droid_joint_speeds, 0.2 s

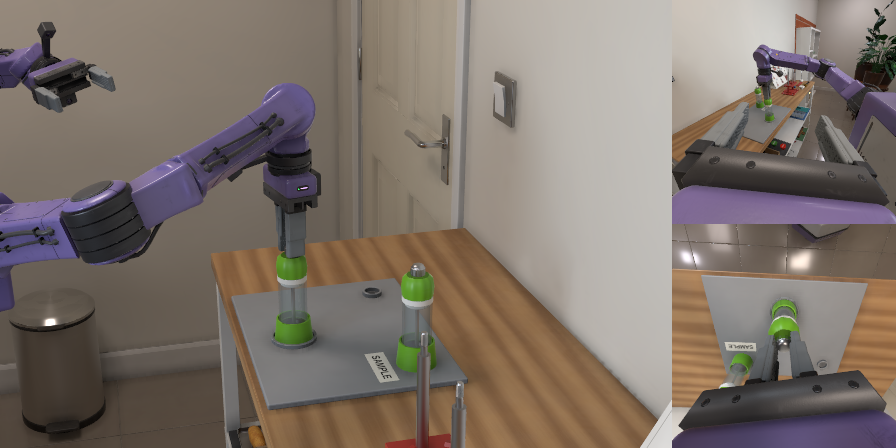R joints 129 67 66 90 60 127 161, 500 -407 1052, 0 0 -100, 8 100 0, 20. L joints 160 80 47 140 8 -32 115, 338 58 1221, 13 -99 -7, -97 -12 -21, 94. Torso joints 691. Camera -171 -1675 1630, 48 80 -35, 86 -51 -1

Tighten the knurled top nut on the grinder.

[0.00, 0.00, 0.00, 0.00, 0.00, 0.00, 0.00, 1.00, -0.01, -0.01, 0.00, 0.00, 0.01, 0.00, -0.01, 0.00, 0.001]
